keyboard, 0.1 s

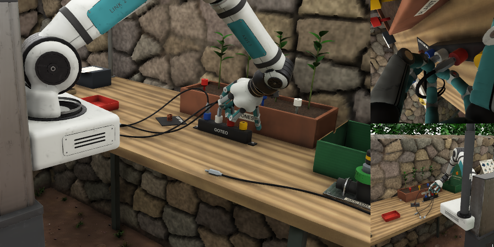R 147 380 1272, -44 61 66, -59 35 -72, 1, tips 0 -7 135, 113 -37 129, 7 10 135, -4 5 136, -22 -7 151. Base. Camera 476, 1 33 95, 100 -4 0

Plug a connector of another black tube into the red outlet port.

> x1
